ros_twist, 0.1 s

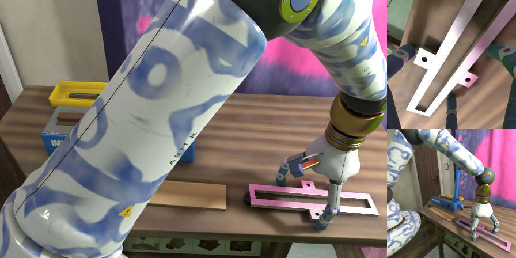R 413 -336 17, 0 5 -100, 99 16 0, 112, tips 0 -64 147, 55 32 147, -55 32 146. Base. Camera -34 -162 527, 75 12 -65, 18 -98 3

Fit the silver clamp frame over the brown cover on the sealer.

twist: {linear: {x: 0.000, y: 0.000, z: 0.000}, angular: {x: 0.00, y: 0.00, z: 0.00}}
gripper: {position: 0.104}
thumb: {thumb_x: 0.000, thumb_y: 0.057, thumb_z: 0.000}
index: {index_x: -0.056, index_y: -0.032, index_z: 0.001}
middle: {middle_x: 0.051, middle_y: -0.026, middle_z: 0.001}
cmd_vel: {linear: {x: 0.000, y: 0.000}, angular: {z: 0.00}}
